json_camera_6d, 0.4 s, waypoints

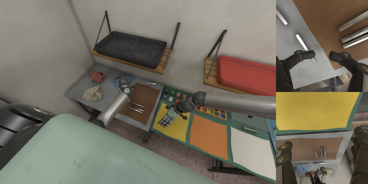R 197 171 735, -32 43 84, -39 75 -53, 126, tips 0 -75 145, 23 74 147, 0 74 147, -23 74 147. L -104 57 871, -3 53 85, 51 74 -44, 26, tips 0 23 129, 23 -102 129, 0 -21 131, -23 -101 131. Base. Head 23 54. Camera 806, 0 -58 -82
{"right": {"position": [0.197, 0.171, 0.735], "rotation": [0.867, 0.494, 0.069, -0.387, 0.753, -0.533], "gripper": 0.126, "thumb": [0.000, -0.075, 0.145], "index": [0.023, 0.074, 0.147], "middle": [0.000, 0.074, 0.147], "ring": [-0.023, 0.074, 0.147]}, "left": {"position": [-0.104, 0.057, 0.871], "rotation": [0.858, -0.417, 0.298, 0.512, 0.736, -0.443], "gripper": 0.026, "thumb": [0.000, 0.023, 0.129], "index": [0.023, -0.102, 0.129], "middle": [0.000, -0.021, 0.131], "ring": [-0.023, -0.101, 0.131]}, "base": [0.000, 0.000, 0.000], "head": [0.397, 0.950]}

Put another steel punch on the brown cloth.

{"right": {"position": [0.197, 0.171, 0.735], "rotation": [0.867, 0.494, 0.069, -0.387, 0.753, -0.533], "gripper": 0.126, "thumb": [0.000, -0.075, 0.145], "index": [0.023, 0.074, 0.147], "middle": [0.000, 0.074, 0.147], "ring": [-0.023, 0.074, 0.147]}, "left": {"position": [-0.140, 0.041, 0.887], "rotation": [0.551, -0.675, 0.490, 0.832, 0.487, -0.266], "gripper": 0.026, "thumb": [0.000, 0.023, 0.129], "index": [0.023, -0.102, 0.130], "middle": [0.000, -0.021, 0.130], "ring": [-0.023, -0.103, 0.129]}, "base": [0.000, 0.000, 0.000], "head": [0.395, 0.948]}
